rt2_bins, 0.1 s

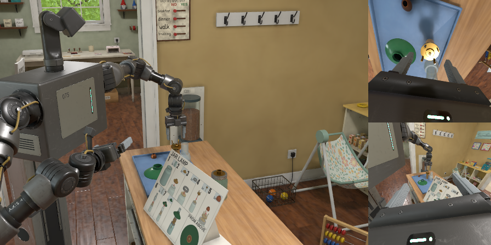R 314 -87 1241, -11 99 -7, 94 13 31, 110. L 215 718 948, 0 0 -100, 80 61 0, 78. Camera 909 -1031 1712, -33 88 -34, 94 34 -1

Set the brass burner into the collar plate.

0 128 128 128 128 128 128 0 128 128 120 127 127 127 74
